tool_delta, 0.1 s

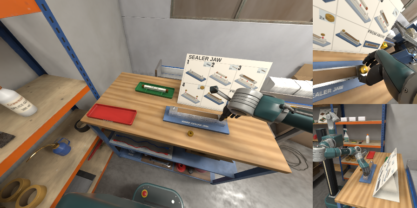R 341 437 305, -1 100 2, 76 0 66, 40, tips 15 20 124, 21 74 126, 4 74 126, -13 74 122, -28 76 109. Base. Camera 520, 0 75 66, 100 0 0

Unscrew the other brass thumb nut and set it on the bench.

R500501500500499560500t500501500i500500500m500499500r500500500l500500500 B500500500
